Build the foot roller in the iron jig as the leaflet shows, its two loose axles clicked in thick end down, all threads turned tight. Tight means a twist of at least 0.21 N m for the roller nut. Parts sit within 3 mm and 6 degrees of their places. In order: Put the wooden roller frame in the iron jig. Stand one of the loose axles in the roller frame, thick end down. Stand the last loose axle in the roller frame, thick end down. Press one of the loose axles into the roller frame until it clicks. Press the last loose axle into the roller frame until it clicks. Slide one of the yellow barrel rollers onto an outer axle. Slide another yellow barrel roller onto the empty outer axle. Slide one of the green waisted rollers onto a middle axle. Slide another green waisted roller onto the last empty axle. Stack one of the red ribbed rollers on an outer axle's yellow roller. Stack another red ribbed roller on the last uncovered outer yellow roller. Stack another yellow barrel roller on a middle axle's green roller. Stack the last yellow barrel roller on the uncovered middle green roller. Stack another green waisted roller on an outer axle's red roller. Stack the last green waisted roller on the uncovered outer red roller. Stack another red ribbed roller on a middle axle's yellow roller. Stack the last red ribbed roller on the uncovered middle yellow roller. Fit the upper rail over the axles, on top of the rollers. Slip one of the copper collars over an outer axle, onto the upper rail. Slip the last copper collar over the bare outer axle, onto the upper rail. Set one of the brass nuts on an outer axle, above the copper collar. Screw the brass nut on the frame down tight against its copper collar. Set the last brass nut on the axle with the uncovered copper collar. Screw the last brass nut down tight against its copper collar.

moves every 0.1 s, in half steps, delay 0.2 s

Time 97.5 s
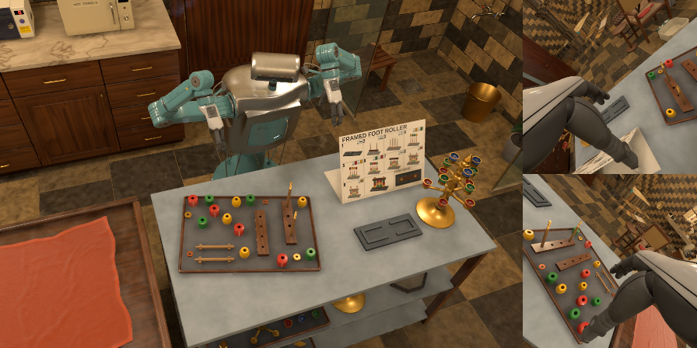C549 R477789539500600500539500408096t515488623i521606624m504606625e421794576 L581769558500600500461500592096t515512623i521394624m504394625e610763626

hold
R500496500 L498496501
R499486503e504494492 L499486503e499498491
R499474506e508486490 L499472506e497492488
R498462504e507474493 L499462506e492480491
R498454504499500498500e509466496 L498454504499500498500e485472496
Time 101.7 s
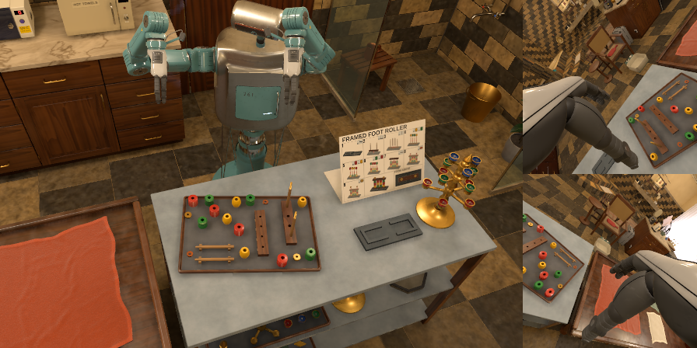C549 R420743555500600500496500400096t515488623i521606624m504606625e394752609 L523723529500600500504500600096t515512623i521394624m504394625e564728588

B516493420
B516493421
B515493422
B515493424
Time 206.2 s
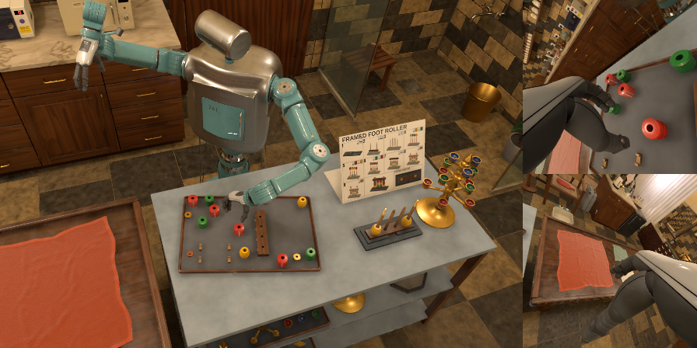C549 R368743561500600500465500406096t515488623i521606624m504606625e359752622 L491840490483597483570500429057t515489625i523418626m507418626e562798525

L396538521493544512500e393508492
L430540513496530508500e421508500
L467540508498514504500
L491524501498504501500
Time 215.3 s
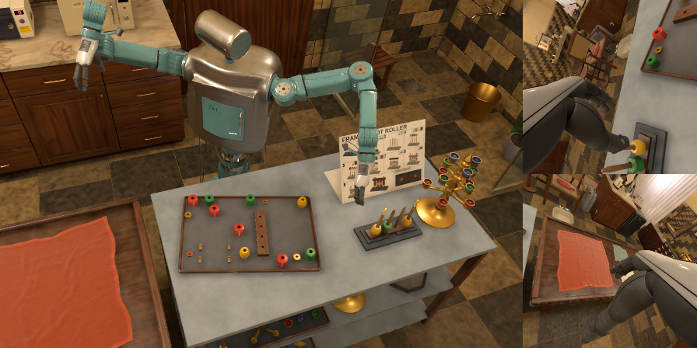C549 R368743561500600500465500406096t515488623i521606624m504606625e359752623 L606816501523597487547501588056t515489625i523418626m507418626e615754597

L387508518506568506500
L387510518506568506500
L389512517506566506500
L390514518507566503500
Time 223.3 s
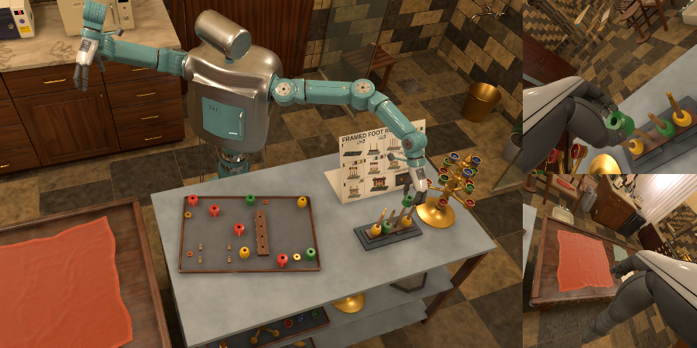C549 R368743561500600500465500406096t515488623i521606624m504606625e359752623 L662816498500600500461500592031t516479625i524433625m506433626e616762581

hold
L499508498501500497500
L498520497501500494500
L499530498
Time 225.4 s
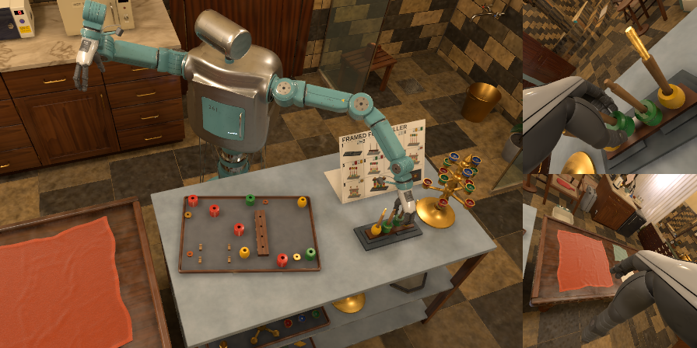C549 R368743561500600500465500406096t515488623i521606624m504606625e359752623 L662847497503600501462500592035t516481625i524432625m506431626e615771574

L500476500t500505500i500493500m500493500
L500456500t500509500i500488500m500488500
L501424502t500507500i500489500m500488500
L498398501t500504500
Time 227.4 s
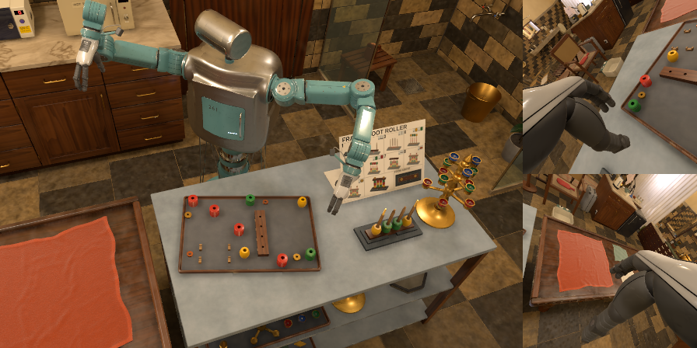C549 R368743561500600500465500406096t515488623i521606624m504606625e359752623 L581818490490599504535500594056t515489625i524418625m506417625e616762578

L379514506503522505500
L379516509503518505500
L379520513504516507500
L381522517503516508500
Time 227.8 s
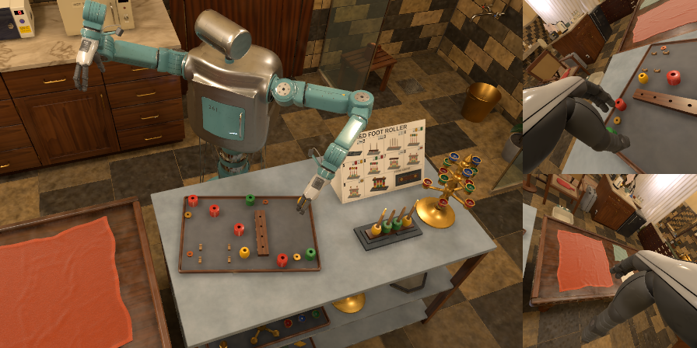C549 R368743561500600500465500406096t515488623i521606624m504606625e359752623 L555821491487599508550500587056t515489625i524418625m506417625e613769568

L382522521502514506500
L382524526503510505500
L385528529504508507500
L386530531504506507500
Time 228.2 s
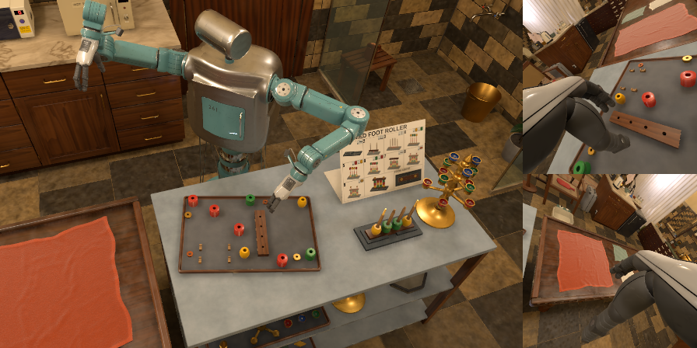C549 R368743561500600500465500406096t515488623i521606624m504606625e359752623 L526827496483598512559500581056t515489625i524418625m506417625e607780556

L388532534503502505500
L387532537503502505500
L389534538503502505500e433554451
L390534540503500505500e427554455
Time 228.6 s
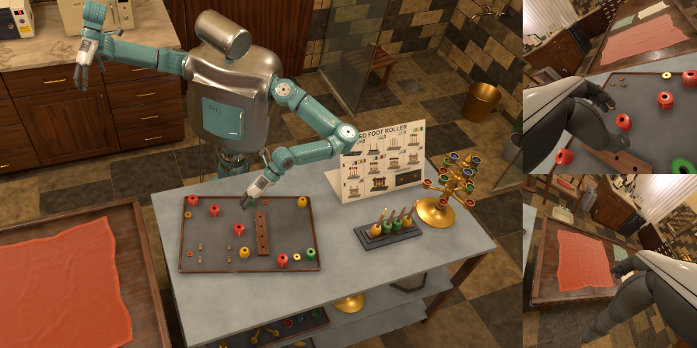C549 R368743561500600500465500406096t515488623i521606624m504606625e359752623 L505833503480597515560500580056t515489625i524418625m506417625e596793544

L390534540503500505500e420556460
L390534540503500505500
L390534540502500506500
L390536540503500505500
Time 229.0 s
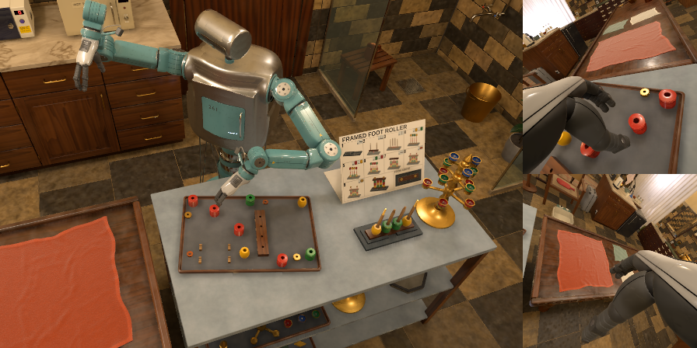C549 R368743561500600500465500406096t515488623i521606624m504606625e359752623 L481840512477596518561499580056t515489625i524418625m506417625e578805535

L393536538503500505500
L402536537503500505500
L433540526e443530505
L467538512e474518508
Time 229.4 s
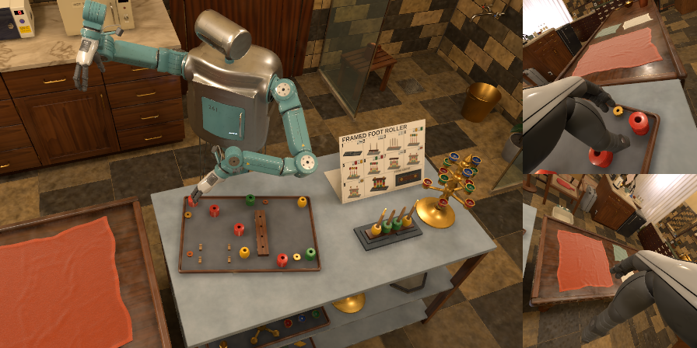C549 R368743561500600500465500406096t515488623i521606624m504606625e359752623 L458848520474594521561499579056t515489625i524418625m506417625e558816533

L491524504e494510506
hold
hold
hold
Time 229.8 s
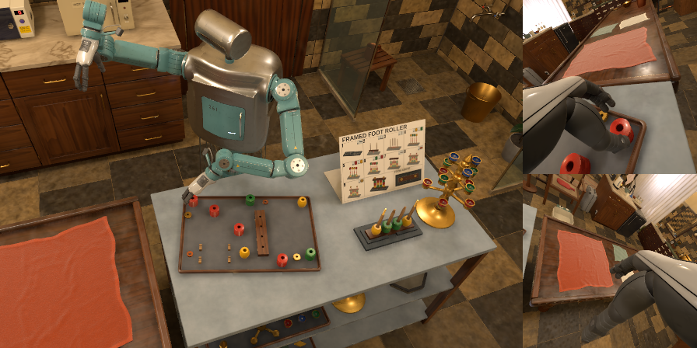C549 R368743561500600500465500406096t515488623i521606624m504606625e359752623 L453853522473594521561500579056t515489625i524418625m506417625e554818534

L502514499t500498500i500503500m500503500
L501530502t500496500i500505500m500505500
L501536502
L501532502t500496500i500505500m500505500
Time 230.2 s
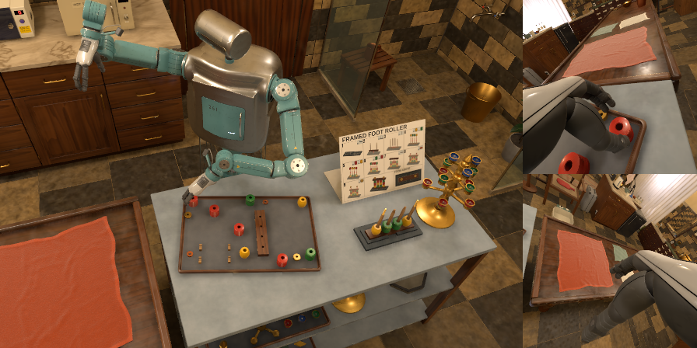C549 R368743561500600500465500406096t515488623i521606624m504606625e359752623 L453856522473594521561500579052t516487625i524420625m506420625e554820535

L501520502t500496500i500505500m500505500
Lt499496500i500505500m500505500
L500502500t499495500i500505500m500505500
Lt500495500i500505500m500505500
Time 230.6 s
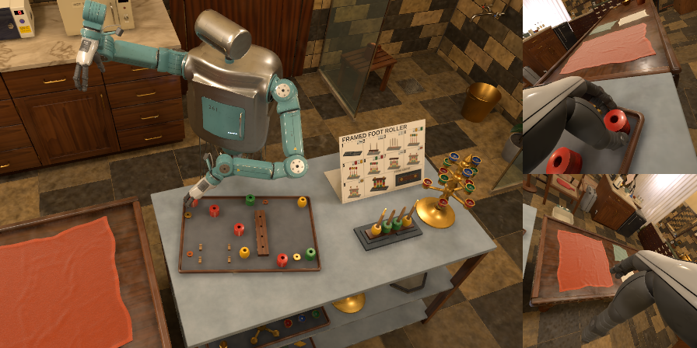C549 R368743561500600500465500406096t515488623i521606624m504606625e359752623 L454861522473594521561500579042t516483625i524427625m506426625e555821536

Lt500495500i500505500m500505500
Lt500495500i500506500m500505500
Lt500500499i499500500m500502500
Lt501491498i499504499m500502499
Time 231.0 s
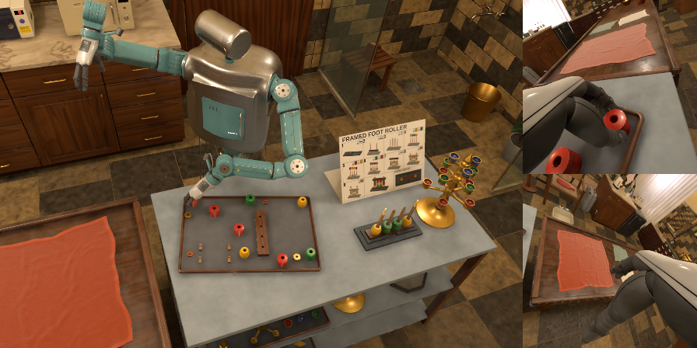C549 R368743561500600500465500406096t515488623i521606624m504606625e359752623 L454861522473594521561500579034t515480625i524431626m506431625e555821536

Lt501483496i499507498m500505498
Lt502477495i499510497m500508497
L500496500t502479495i499510497
L502480499i498511497m500509497
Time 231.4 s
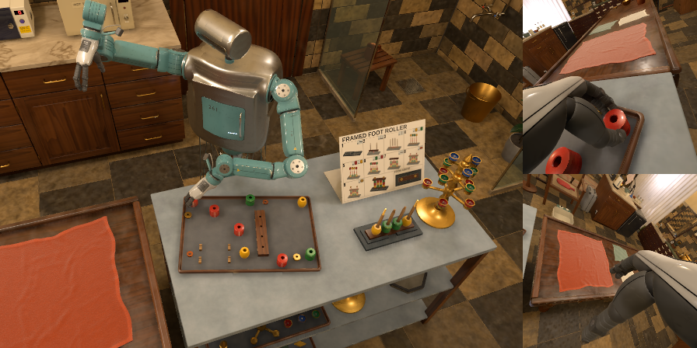C549 R368743561500600500465500406096t515488623i521606624m504606625e359752623 L454861522473594521561500579032t515477624i524431626m506431625e555821536

L508460494
L537446483
L568438469
L590440459e587446493
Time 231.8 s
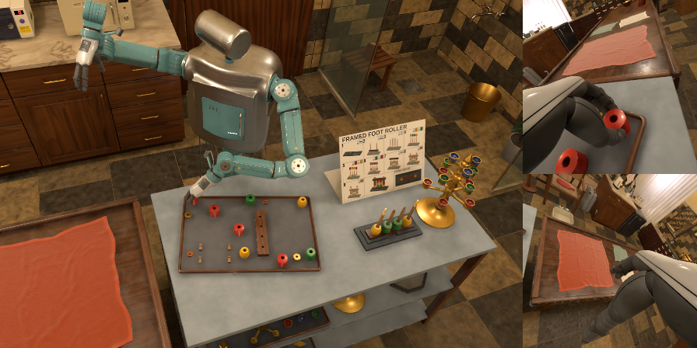C549 R368743561500600500465500406096t515488623i521606624m504606625e359752623 L459852520473594521561500580031t515477624i524431625m507431625e558818535

L600446455e595440502
L603450453e593440513
L603450453e588440520
L603450453
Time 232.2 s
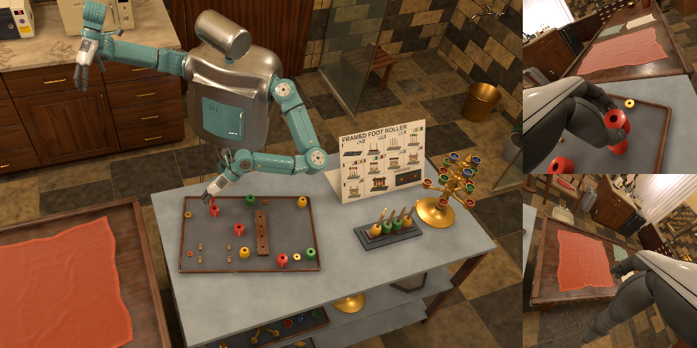C549 R368743560500600500465500406096t515488623i521606624m504606625e359752623 L478841511473594520561500580031t515477624i524431625m507431625e577806535

L601450454
L601450454
L603452453500498500500
L605454456500496500500
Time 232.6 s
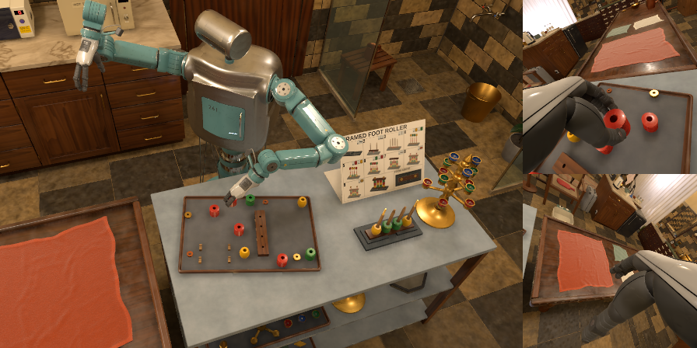C549 R368743561500600500465500406096t515488623i521606624m504606625e359752623 L502829500473594520561500580031t515477624i524431625m507431625e593794542

L608456459501496502500
L610458463500494500500
L612462466502490499500
L615466474502486499500
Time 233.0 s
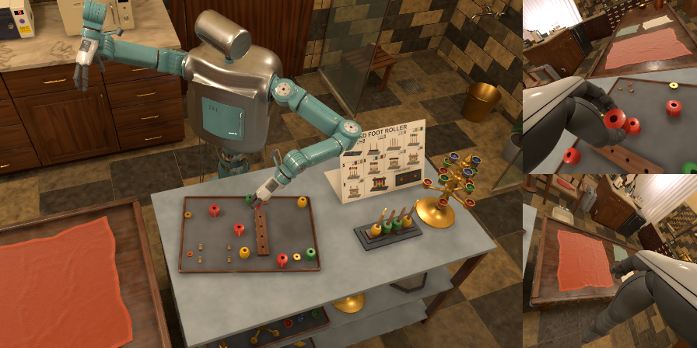C549 R368743561500600500465500406096t515488623i521606624m504606625e359752623 L523821492472594519558501582031t515477624i524431625m507431625e604784551

L617468477500484500500
L619472480500480500500
L620478485502478499500
L620482489502476499500
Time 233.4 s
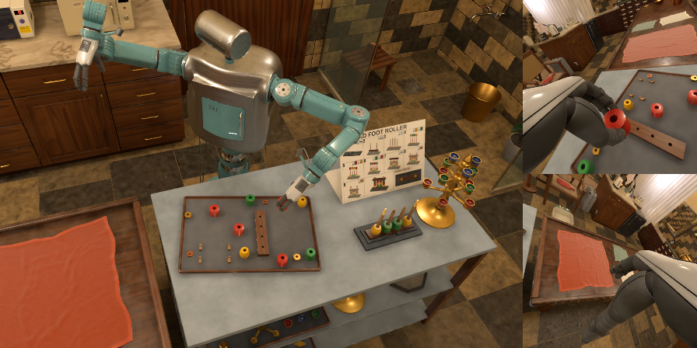C549 R368743561500600500465500406096t515488623i521606624m504606625e359752623 L548814487469594516548500588031t515477624i524431625m507431625e611774562

L621484494500472500500e516462549
L623488500499470498500
L625492503499468498500
L623496507500464500500
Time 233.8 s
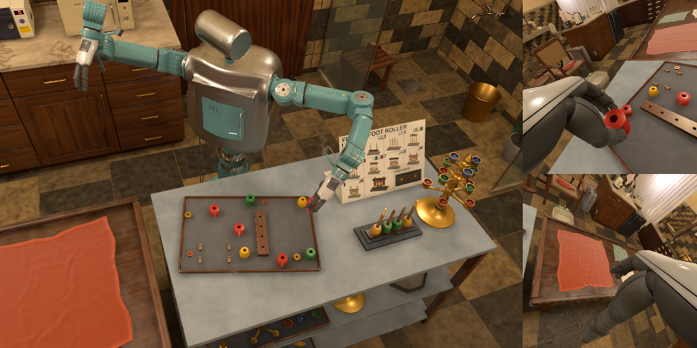C549 R368743561500600500465500406096t515488623i521606624m504606625e359752623 L574810485467594510529500596031t515477624i524431625m507431625e614765573

L622498510500462500500
L623500511502462499500
L624500513502462499500
L623500514499462498500
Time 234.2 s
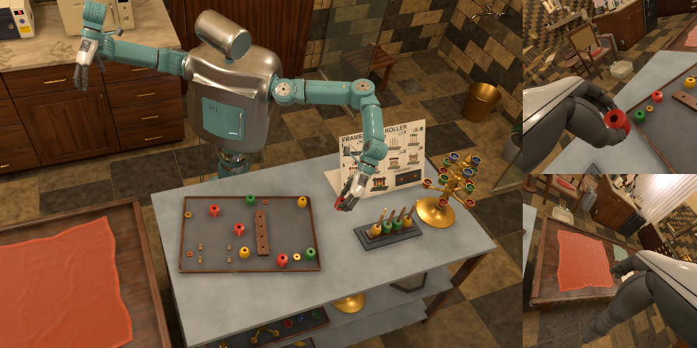C549 R368743561500600500465500406096t515488623i521606624m504606625e359752623 L601810486465594501502500600031t515477624i524431625m507431625e616760582

L621500513499462498500
L619500512500464500500
L613502511502466499500t501480495m499510497
L583508509501474497500
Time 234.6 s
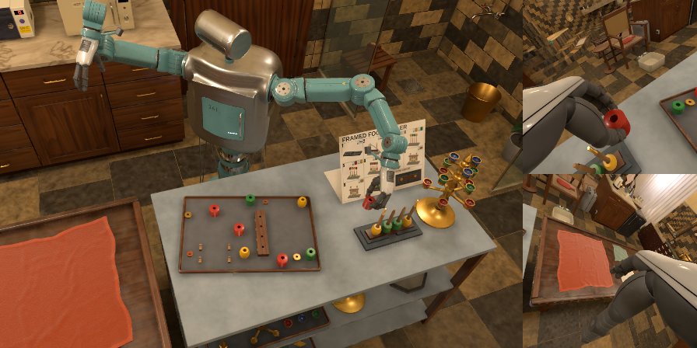C549 R368743561500600500465500406096t515488623i521606624m504606625e359752623 L627810489466594491474500597031t515477624i524431625m507431625e616759585

L549514505501484497500
L520510501500492500500
hold
L500502500
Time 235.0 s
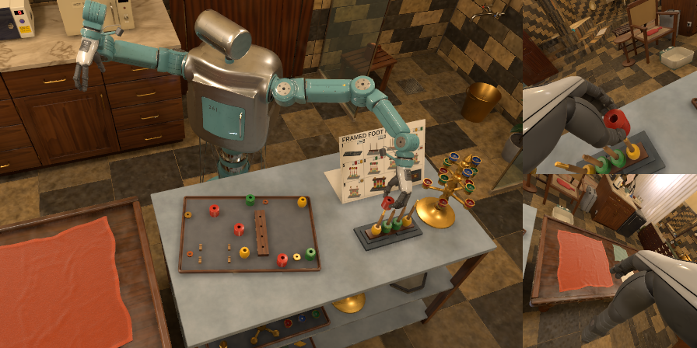C549 R368743561500600500465500406096t515488623i521606624m504606625e359752623 L640812490468594487461500592031t515477624i524431625m506432625e616760584

hold
L500502500501500497500
L498512501501500494500
L497526502502500492500
L498538501
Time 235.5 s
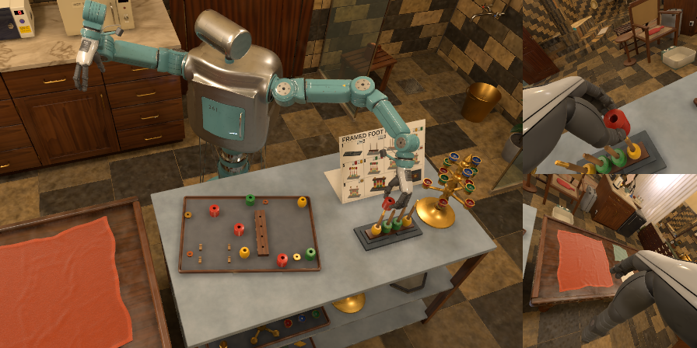C549 R368743561500600500465500406096t515488623i521606624m504606625e359752623 L640812490469594487461500592031t515477624i524431625m506432625e616760584

L500546500501500497500
L500564500
L500582500
L500592500
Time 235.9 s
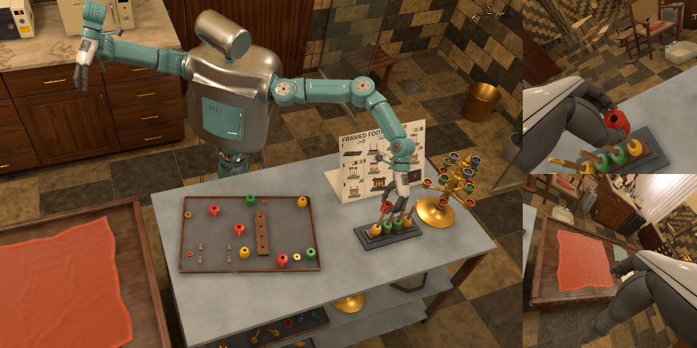C549 R368743561500600500465500406096t515488623i521606624m504606625e359752623 L640821490473595488461501592031t515477624i524431625m506432625e616762583

L500590500t500480495i499511498
L500574500
L500552500
L500526500
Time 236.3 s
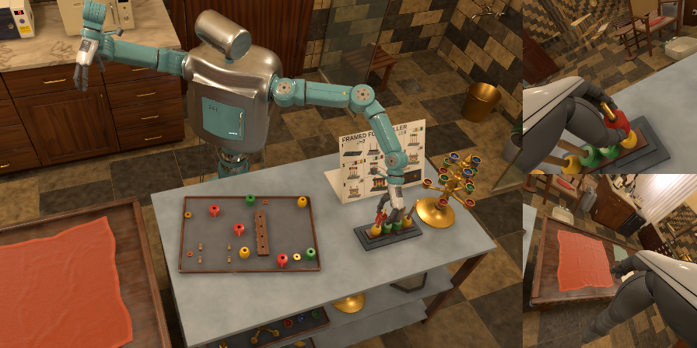C549 R368743560500600500465500406096t515488623i521606624m504606625e359752623 L640840490472595488461501592031t515477624i524431626m506432625e616769579

hold
hold
hold
Lt501485497i499508498m500507497
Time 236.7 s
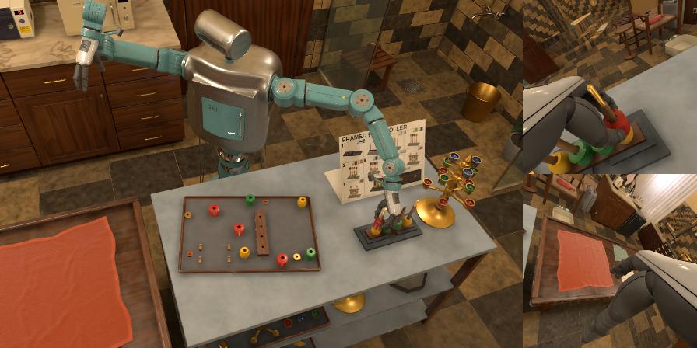C549 R368743561500600500465500406096t515488623i521606624m504606625e359752623 L640845490473595487461501592031t514477624i524432626m506431625e616771578

L501500502t500495499i500503499m500503499
Lt500501500i500499500m500499500
L500500500t500501500m500499500
L500498500t500501500i500498500m500498500
L500492500t500502500i500497500m500498500
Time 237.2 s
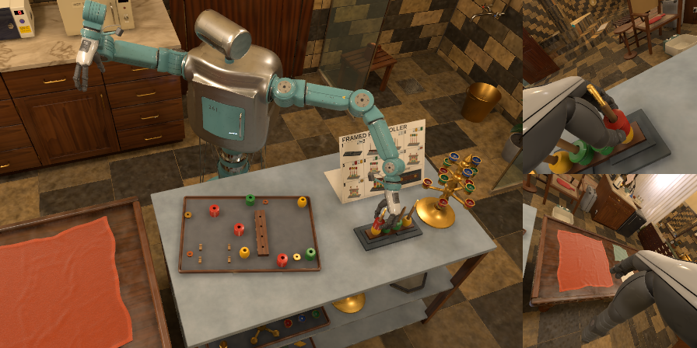C549 R368743561500600500465500406096t515488623i521606624m504606625e359752623 L640845490473595488461501592034t514479625i525430626m506430625e616770578

L500474500t500505500i500493500m500494500
L500454500t501510500i499488500m500489500
L500422500t501508500
L496396501500502500500
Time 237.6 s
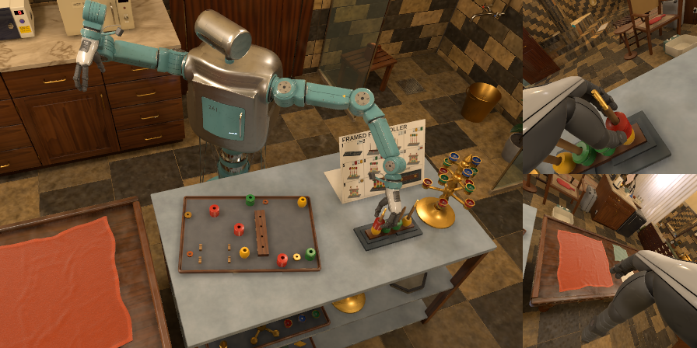C549 R368743561500600500465500406096t515488623i521606624m504606625e359752623 L640840490473595488461501592045t514484625i524424626m506424625e616768580

L473400499500514500500
L447424497500530500500m501499500
L416468493499548503500
L395504494499560503500
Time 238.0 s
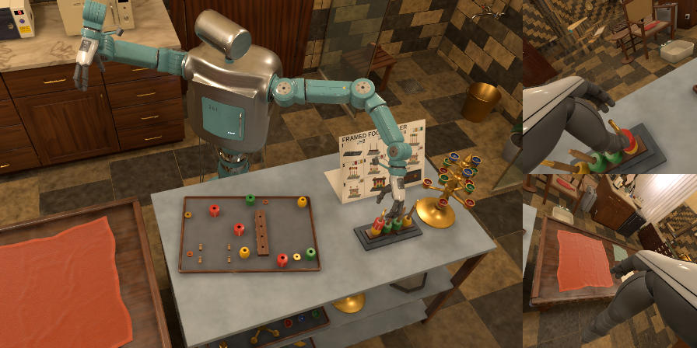C549 R368743561500600500465500406096t515488623i521606624m504606625e359752623 L632819490472596492475501597056t515489625i524417626m506418625e616762584

L383522491499566503500
L382524492501566502500
L380524494501566502500
L380522494501566502500
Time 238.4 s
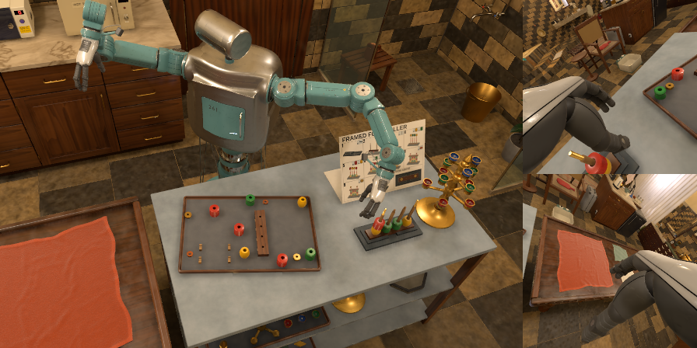C549 R368743561500600500465500406096t515488623i521606624m504606625e359752623 L610823489470595505517501598057t515489624i524417626m507418625e616767579

L379522495501566502500
L375524497501564502500
L375524500501562502500
L374524502501558502500
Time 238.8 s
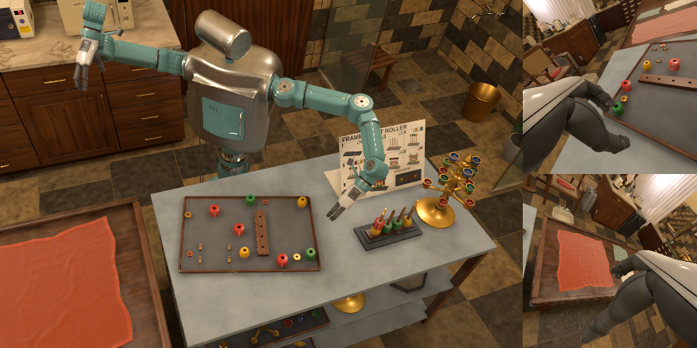C549 R368743561500600500465500406096t515488623i521606624m504606625e359752623 L584827489475595519562501579057t515489624i524417626m507418625e613773567

L375524507501556502500
L375524511501554502500
L376524513500550500500
L376522516500546500500
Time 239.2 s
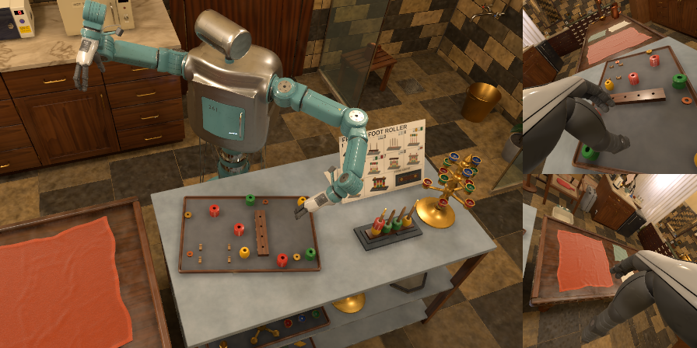C549 R368743561500600500465500406096t515488623i521606624m504606625e359752623 L554833491486595529591501541057t515489624i524417626m507418625e606780553

L376522520503544501500
L377524522503540501500e438526440
L378524526500538500500e434524445
L377522529500536500500e429524449
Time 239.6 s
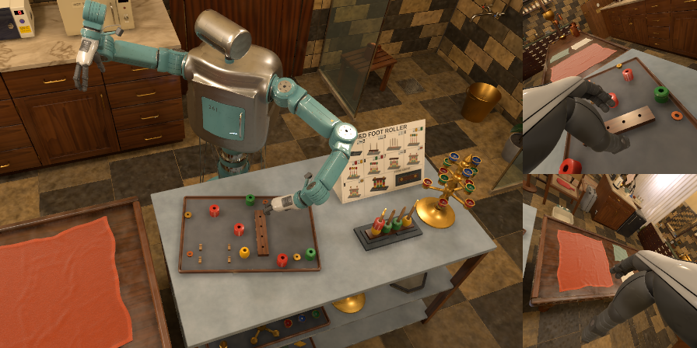C549 R368743561500600500465500406096t515488623i521606624m504606625e359753623 L531838495495594533599500514057t515489624i524417626m507418625e594787540

L379524531501532502500e422524451
L380524532500530500500e417522455
L380522532500532500500e407522459
L380524532500532500500e396522464
